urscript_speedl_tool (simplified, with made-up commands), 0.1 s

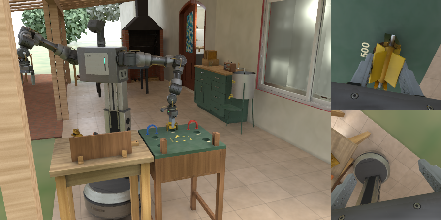R -980 343 1928, 0 100 0, -92 0 38, 110. L 43 702 2024, -1 100 0, -30 0 95, 42. Base. Camera 747, 0 28 96, 100 1 0

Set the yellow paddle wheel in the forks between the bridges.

right: speedl(in_tool([0.000, 0.000, 0.000, 0.00, 0.00, 0.00]), a=5)
right: rq_move(0)
left: speedl(in_tool([0.000, -0.003, 0.019, 0.00, 0.00, 0.00]), a=5)
left: rq_move(167)
set_base([0.000, 0.000, 0.00])
